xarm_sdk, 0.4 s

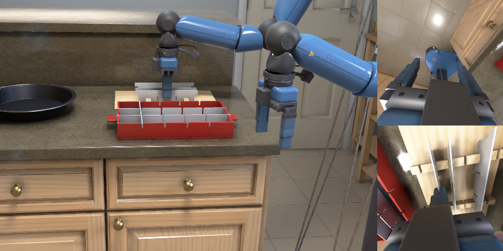R 520 -394 40, 0 0 -100, -25 -97 0, 2. L 444 124 86, 0 0 -100, 0 -100 0, 94. Base. Camera 1043 1051 507, -36 -86 -35, -93 37 3
right.set_servo_cartesian([519.6, -393.9, 39.6, 179.8, -0.2, -14.3])
right.set_gripper_position(20)
left.set_servo_cartesian([443.9, 123.8, 86.3, -180.0, 0.0, 0.0])
left.set_gripper_position(850)
base.move(0.0, 0.0, 0.0)

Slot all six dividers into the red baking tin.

right.set_servo_cartesian([519.8, -394.0, 49.7, 179.8, -0.2, -14.3])
right.set_gripper_position(0)
base.move(0.1, 0.1, 0.0)
